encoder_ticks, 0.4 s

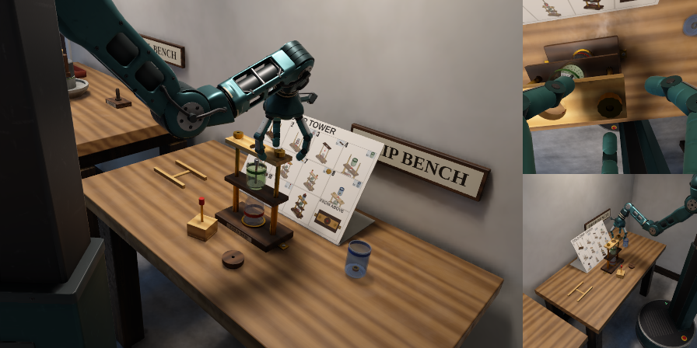R joints 57 33 79 35 -92 124, 408 -385 270, 0 0 -100, -99 -12 0, 85, tips 0 -51 152, 44 25 152, -44 25 152. Torso joints 784. Base. Camera -543 -306 687, 89 -4 -45, -1 -100 6
2692,2426,2952,2447,1001,3460,85,0,-51,152,44,25,152,-44,25,152,784,0,0,2048

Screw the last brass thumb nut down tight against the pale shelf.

2698,2460,2886,2494,931,3316,56,0,-34,152,30,17,152,-30,17,152,784,0,0,2048
